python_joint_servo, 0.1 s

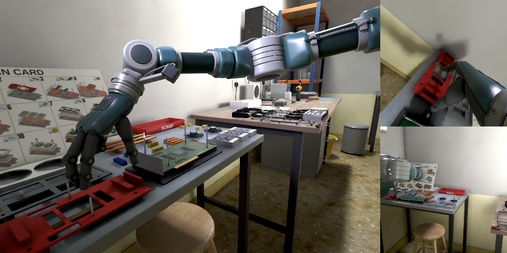R joints 77 -13 -83 54 96 -60 -39, 502 313 57, 0 0 -100, -14 99 0, 96, tips 15 -9 124, 24 102 125, 6 103 125, -10 40 66, -22 39 59. Torso joints 593. Base. Camera 150 474 213, 66 -72 -22, -74 -67 -3
arm.servo_j([1.339, -0.219, -1.456, 0.937, 1.678, -1.040, -0.680])
arm.gripper.move(0.096)
arm.move_thumb(0.015, -0.009, 0.124)
arm.move_index(0.024, 0.102, 0.125)
arm.move_middle(0.006, 0.103, 0.125)
arm.move_ring(-0.010, 0.040, 0.066)
arm.move_little(-0.022, 0.039, 0.059)
torso.move(0.593)
base.move(0.000, 0.000, 0.000)

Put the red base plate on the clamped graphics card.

arm.servo_j([1.342, -0.217, -1.470, 0.935, 1.697, -1.031, -0.696])
arm.move_thumb(0.015, -0.010, 0.124)
arm.move_little(-0.021, 0.039, 0.060)
